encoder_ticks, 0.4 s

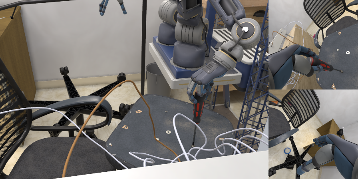R joints -18 -14 11 132 -28 32 50, 521 8 951, 0 0 -100, 100 0 0, 81, tips 13 -10 103, 18 89 104, 3 90 105, -11 90 102. L joints 49 31 -50 109 -109 -69 57, 339 580 850, 4 1 -100, -98 -18 -4, 21, tips 13 -20 104, 20 -52 105, 5 -55 105, -8 -36 47. Torso joints 359. Camera 650 1224 1289, -16 -84 -51, -98 18 1
1842,1890,2172,3547,1725,2414,2613,81,13,-10,103,18,89,104,3,90,105,-11,90,102,2606,2397,1484,3287,803,1258,2696,21,13,-20,104,20,-52,105,5,-55,105,-8,-36,47,359

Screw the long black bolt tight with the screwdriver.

1842,1890,2172,3547,1726,2413,2613,81,13,-10,103,18,89,104,3,90,105,-11,90,102,2423,2302,1397,3448,966,1628,2955,5,14,-42,97,19,-48,104,5,-39,97,-8,-36,47,359
